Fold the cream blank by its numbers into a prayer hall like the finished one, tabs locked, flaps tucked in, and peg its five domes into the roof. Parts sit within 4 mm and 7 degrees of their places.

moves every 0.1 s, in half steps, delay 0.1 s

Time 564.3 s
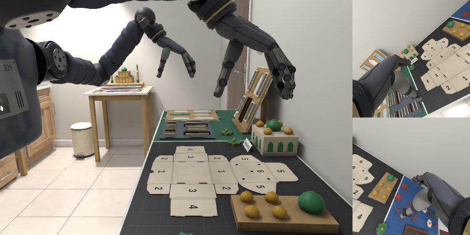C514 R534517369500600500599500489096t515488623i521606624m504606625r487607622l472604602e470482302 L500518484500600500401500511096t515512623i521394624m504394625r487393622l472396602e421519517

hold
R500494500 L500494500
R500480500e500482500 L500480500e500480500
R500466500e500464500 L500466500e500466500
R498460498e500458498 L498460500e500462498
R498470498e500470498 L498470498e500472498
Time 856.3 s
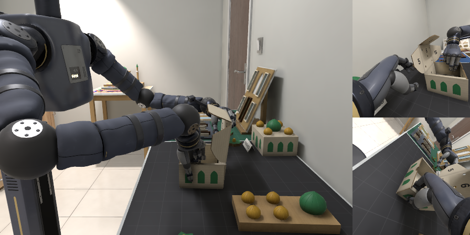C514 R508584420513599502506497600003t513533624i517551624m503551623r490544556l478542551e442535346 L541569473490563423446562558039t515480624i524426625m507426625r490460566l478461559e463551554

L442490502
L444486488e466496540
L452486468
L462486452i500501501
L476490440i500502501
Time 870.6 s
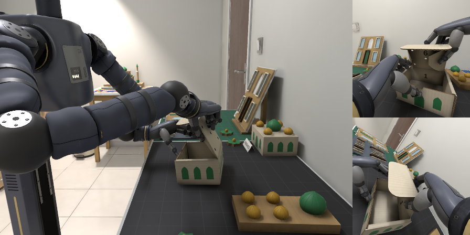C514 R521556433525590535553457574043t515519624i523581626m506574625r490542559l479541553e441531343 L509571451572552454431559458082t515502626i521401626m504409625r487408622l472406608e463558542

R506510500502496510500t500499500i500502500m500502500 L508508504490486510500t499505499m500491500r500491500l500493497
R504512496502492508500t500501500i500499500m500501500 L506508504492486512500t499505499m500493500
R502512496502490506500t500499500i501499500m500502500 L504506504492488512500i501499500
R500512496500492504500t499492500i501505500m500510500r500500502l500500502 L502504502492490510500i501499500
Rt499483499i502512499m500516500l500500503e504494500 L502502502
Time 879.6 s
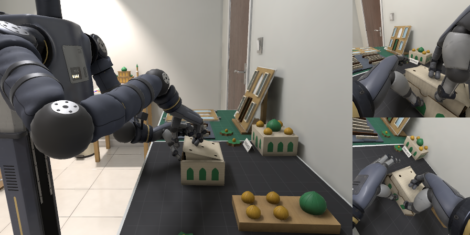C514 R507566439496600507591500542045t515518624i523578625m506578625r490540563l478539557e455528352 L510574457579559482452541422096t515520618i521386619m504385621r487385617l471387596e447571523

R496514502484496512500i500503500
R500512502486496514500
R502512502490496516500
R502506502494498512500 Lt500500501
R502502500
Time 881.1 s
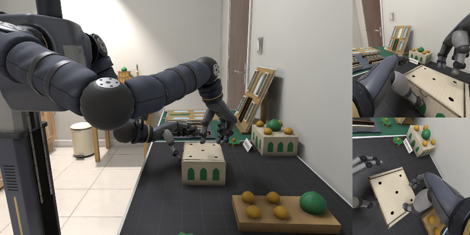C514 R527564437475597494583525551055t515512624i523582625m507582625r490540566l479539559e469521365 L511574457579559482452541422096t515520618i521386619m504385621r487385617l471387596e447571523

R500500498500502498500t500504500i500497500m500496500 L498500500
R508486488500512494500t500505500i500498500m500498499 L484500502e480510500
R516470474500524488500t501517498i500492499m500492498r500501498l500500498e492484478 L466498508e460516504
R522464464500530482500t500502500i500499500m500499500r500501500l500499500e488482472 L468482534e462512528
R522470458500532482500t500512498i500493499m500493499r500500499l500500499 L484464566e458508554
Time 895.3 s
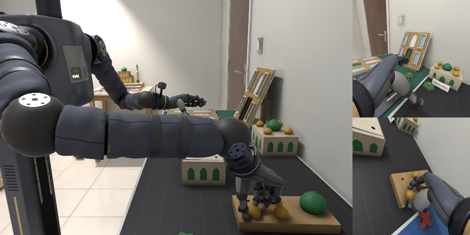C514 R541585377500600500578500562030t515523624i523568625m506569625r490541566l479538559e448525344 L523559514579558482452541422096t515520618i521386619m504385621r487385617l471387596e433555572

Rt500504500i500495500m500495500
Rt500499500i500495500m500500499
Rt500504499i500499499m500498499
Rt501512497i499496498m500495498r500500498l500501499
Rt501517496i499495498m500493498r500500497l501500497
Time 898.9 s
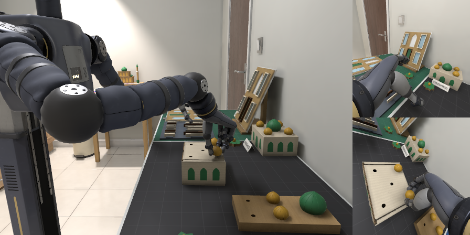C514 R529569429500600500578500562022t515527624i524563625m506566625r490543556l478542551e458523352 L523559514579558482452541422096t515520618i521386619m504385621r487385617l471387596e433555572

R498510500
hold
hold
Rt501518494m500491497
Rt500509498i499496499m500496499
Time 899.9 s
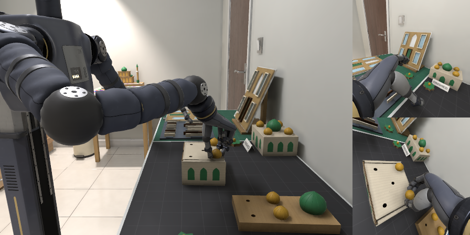C514 R528570429500600500578500562028t515524624i524566625m506569625r490543556l478542551e458523352 L523559514579558482452541422096t515520618i521386619m504385621r487385617l471387596e433555572

Ri500510500m500508500r500499504l500499503
Rr500497505l501497504
Rr500499506l501499505
hold
R500488500r500501503l500500503
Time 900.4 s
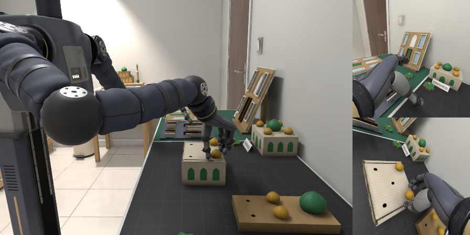C514 R528570429500600500578500562045t515517624i524577625m506577625r490540563l479539556e458523352 L523559514579558482452541422096t515520618i521386619m504385621r487385617l471387596e433555572

R500470500r500500502
R510448488500504500500r500500502l500500502
R524432468500508500500
R540444448500516500500r500500501
R550474432500528500500
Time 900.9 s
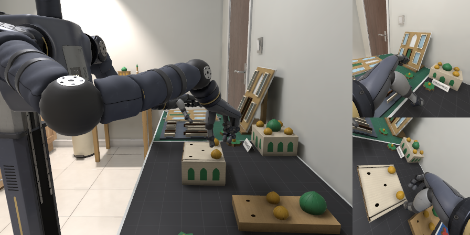C514 R532559425500600500581500559046t515516624i524577625m506577625r490541566l478539559e459519351 L523559514579558482452541422096t515520618i521386619m504385621r487385617l471387596e433555572

R556500426500536500500
R556512426500540500500
R556522428500540500500e502498502
R554530430498538500500
R552538432498538500500
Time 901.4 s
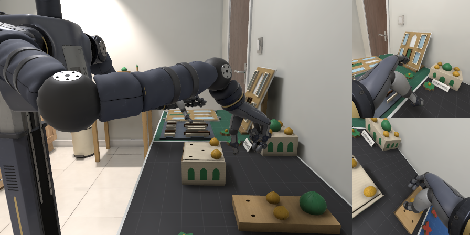C514 R547561405499600501596500529046t515516624i524577625m506577625r490541566l478539559e459517350 L523559514579558482452541422096t515520618i521386619m504385621r487385617l471387596e433555572

R550546436498538500500
R540556446500530498500
R526568464500514498500
R514556480
R506526494
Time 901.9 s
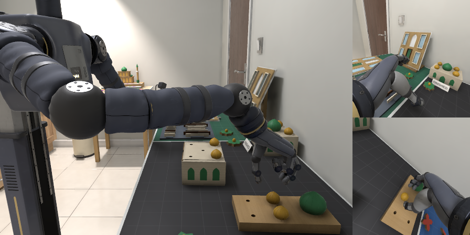C514 R557575392499600501600501505046t515516624i524577625m506577625r490541566l478539560e461522354 L523559514579559482452541422096t515520618i521386619m504385621r487385617l471387596e433555572

hold
hold
R498500500
hold
R500514500
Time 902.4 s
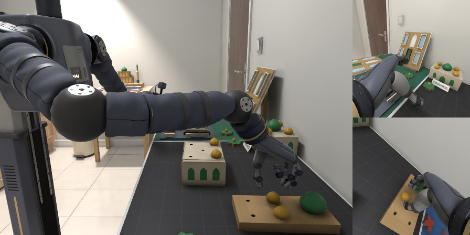C514 R557577391500600500600500505046t515516624i524577625m506577625r490541566l478539560e461523355 L523559514579558482452541422096t515520618i521386619m504385621r487385617l471387596e433555572

R500534500
R500542500
R500532500
R500518500
hold
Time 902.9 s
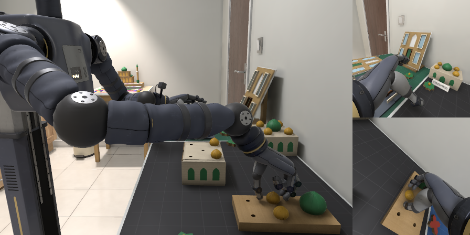C514 R557584391500600500600500505046t515516624i524577625m506577625r490541566l478539560e460526357 L523559514579558482452541422096t515520618i521386619m504385621r487385617l471387596e433555572

hold
Rt500505500i500495500m500495500
hold
Rt500505500i500495500m500495500
Rt500504500i500495500m500495500
Rt500504500i500495500m500495500
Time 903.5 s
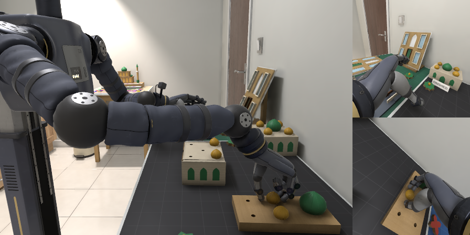C514 R557585391500600500600500505036t515521624i524572625m506572625r490541566l478539560e460526357 L523559514579558482452541422096t515520618i521386619m504385621r487385617l471387596e433555572

Rt500504500i500495500m500495500
Rt500504500i500495500m500495500
Rt500504500i500495500m501500500
Rt500499500i500495500
Rt500504499i499498499m500496498
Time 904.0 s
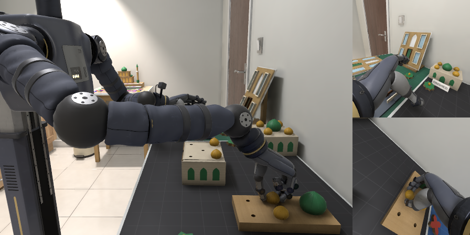C514 R558584391500600500600500505026t515525625i524565626m506568626r490541566l478539559e460526357 L523559514579558482452541422096t515520618i521386619m504385621r487385617l471387596e433555572

Rt501511497i499496498m499491497r500500498l501500498
Rt501516496i499494498m499490497r500500497
R498496500m500492498l501500497
R500480500r500500497
R500456500r500500497l500500498e504476490
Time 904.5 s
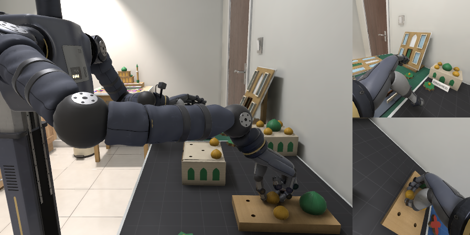C514 R557584391500600500600500506023t515527624i524564625m506567625r490540564l479540557e460526357 L523559514579558482452541422096t515520618i521386619m504385621r487385617l471387596e433555572

R500428500r500500497l500500498e504464484
R496408506e504460484
R486404518r500500497l500501498
R476414536
R460442556m499491497r500501497l500501498
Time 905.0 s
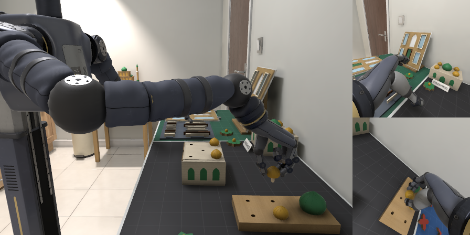C514 R556565393500600500600500505023t515527624i524564625m506567626r490540560l479540554e461518353 L523559514579558482452541422096t515520618i521386619m504385621r487385617l471387596e433555572

R450466572t501517495i499493498l500501498
R444488582t502519495i498492498m500490496
R442498584t502519494m500489496r499501499l500501499
R442500584e512504514
R442500584i499492497r500501499
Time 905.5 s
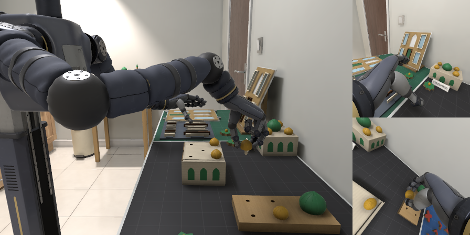C514 R543557412500600500600500505023t516527624i524563625m506566626r490541557l478542552e461518353 L523559514579558482452541422096t515520618i521386619m504385621r487385617l471387596e433555572

R442500584
R442500584
R444500584
R442500584
R442502584
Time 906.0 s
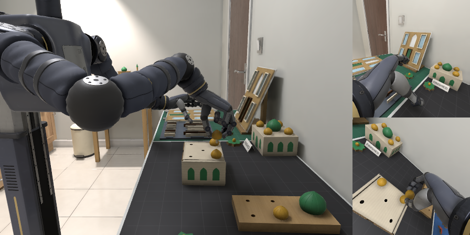C514 R528557434500600500600500505022t516527624i524563625m506566626r490542556l478542551e466520361 L523559514579558482452541422096t515520618i521386619m504385621r487385617l471387596e433555572

R444506582t500517495i499493498m500490496r499501500e528510554
R448518576t500515496i499494498m500491497
R456530562t500514497m500492497
R472538540t500513497i499495499
R488536518
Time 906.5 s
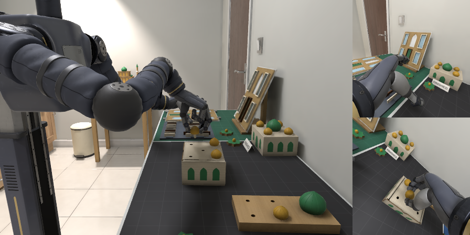C514 R514560454500600500600500505023t515527624i524563625m506566626r490543556l478542551e472525374 L523559514579558482452541422096t515520618i521386619m504385621r487385617l471387596e433555572

R496524504500500500500t501514496
hold
hold
hold
hold
R500504500
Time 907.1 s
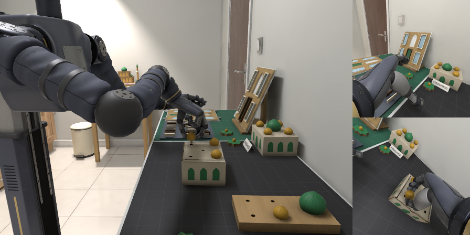C514 R512566456500600500600500505023t515527624i524563625m506566626r490543556l478542551e471528376 L523559514579558482452541422096t515520618i521386619m504385621r487385617l471387596e433555572

R500510500
R500512500
R500512500
R500512500
R500512500
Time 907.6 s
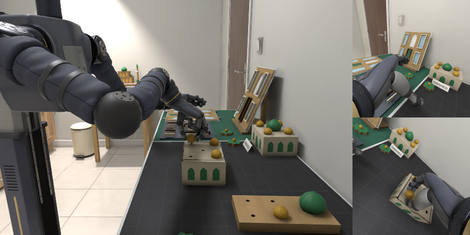C514 R512568456500600500600500505023t515527624i524563625m506566626r490543556l478542551e471529376 L523559514579558482452541422096t515520618i521386619m504385621r487385617l471387596e433555572

R500512498
R500512498
R500510500
hold
Rt501515496
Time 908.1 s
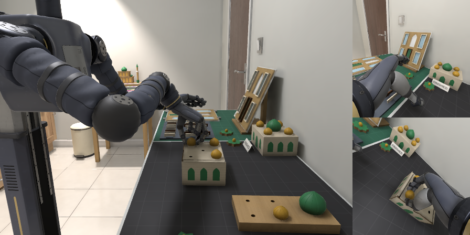C514 R512571456500600500600500505023t515527624i524563625m506566626r490543556l478542551e470531376 L523559514579558482452541422096t515520618i521386619m504385621r487385617l471387596e433555572

hold
Rt501516496i499493498m500491497
Rt501510498i499496499m500494498
Rt500502500i500499500m500499500
Rt500499500i500501500m500501500
Rt500498500i500503500m500503500
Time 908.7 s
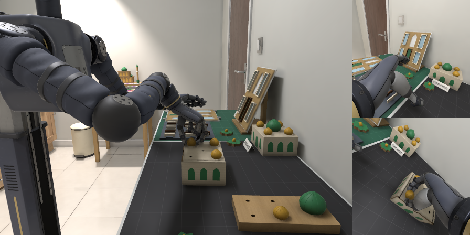C514 R512571456500600500600500505025t515526624i524564625m506567626r490543556l478542551e470531376 L523559514579558482452541422096t515520618i521386619m504385621r487385617l471387596e433555572

Rt500497500i500504500m500503500
Rt500494500i500508500m500506500r500499501l500499501
Rt500491500i500511500m500510500r500498504l500500503
Rt500494500m500511499r500499503l500499504
Rm500508499r500499506l501498506
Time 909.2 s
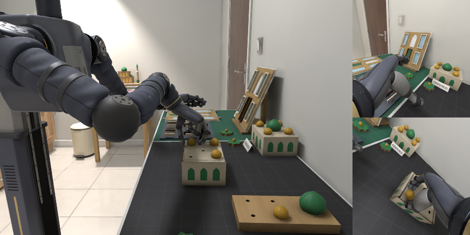C514 R512571456500600500600500505042t515518624i524575625m506576626r490541559l478542553e470531376 L523559514579558482452541422096t515520618i521386619m504385621r487385617l471387596e433555572

Rm500502500l501498503
R500492500m500498500r500499505l500500502
R500474500m500496500r500500502l500500502e508482498
R504454492r500500502
R516436470
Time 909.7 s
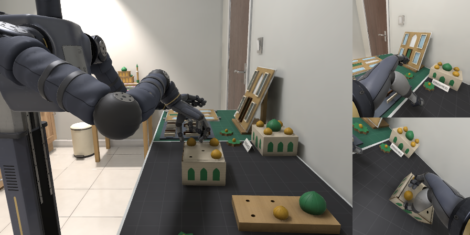C514 R512567456500600500600500505046t515516624i524577625m506578625r490540565l478540558e471529376 L523559514579558482452541422096t515520618i521386619m504385621r487385617l471387596e433555572

R528436446500502500500
R542458422500506500500
R550486408500510500500
R554496402500512500500e472482446
R554500404500514500500e472482450
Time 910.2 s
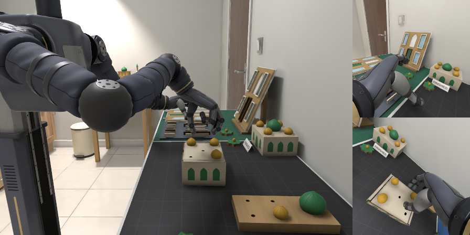C514 R522557438500600500600500500046t515516624i524577625m506577625r490540566l478540559e468522365 L523559514579558482452541422096t515520618i521386619m504385621r487385617l471387596e433555572

R554504404500516500500e474486458
R552510404500516500500
R554512404500516500500
R554518404500516500500
R552522406500516500500
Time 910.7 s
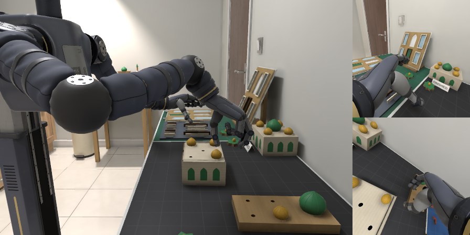C514 R537559413499600500599501486046t515516624i524577625m506577625r490540566l478540559e461519354 L523559514579558482452541422096t515520618i521386619m504385621r487385617l471387596e433555572

R552524406500516498500
R552522406500514498500e492492488
R552526406498514500500
R550530408498512498500
R544542422500506498500
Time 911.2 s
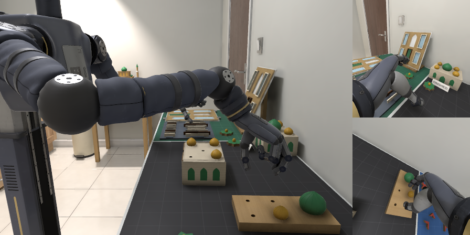C514 R551566388499600500596501473046t515516624i524577625m506577625r490540566l478540559e459518351 L522559514579558482452541422096t515520618i521386619m504385621r487385617l471387596e433555572

R530556444
R518558468
R506536488
hold
hold
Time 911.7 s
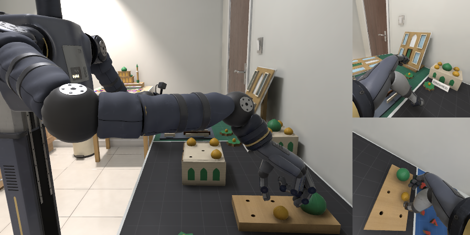C514 R557577377500600500596500471046t515516624i524577625m506577625r490540566l478540559e458522352 L523559514579559482452541422096t515520618i521386619m504385621r487385617l471387596e433555572

R498500502500502500500
hold
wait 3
R500498502
hold
hold
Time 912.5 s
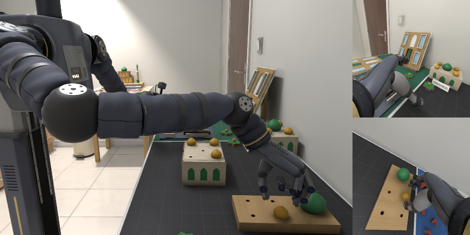C514 R556577377500600500596500471046t515516624i524577625m506577625r490540566l478540559e458522353 L523559514579558482452541422096t515520618i521386619m504385621r487385617l471387596e433555572

hold
R500522498
R500542498
R498542498
R500526498
R498514500
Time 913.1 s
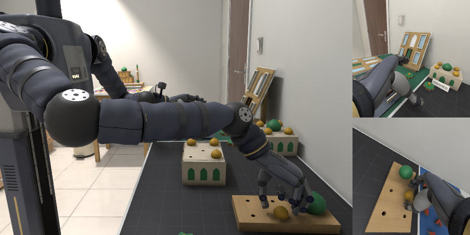C514 R556583377500600500596500471046t515516624i524577625m506577625r490540566l478540559e458525354 L523559514579558482452541422096t515520618i521386619m504385621r487385617l471387596e433555572

hold
hold
Rt500504500i500496500m500496500
Rt500505500i500495500
Ri500495500m500496500
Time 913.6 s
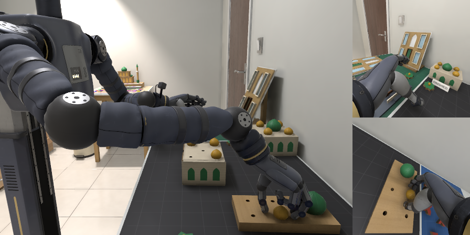C514 R556585377500600500596500471042t515518624i524575625m506575625r490540566l478540559e458526354 L523559514579558482452541422096t515520618i521386619m504385621r487385617l471387596e433555572

Rt500504500i500495500m500496500
Rt500504500i500495500m500496500
Rt500504500i500495500m500496500
Rt500504500i500495500m500501500
Rt500504500i500495500m500501500
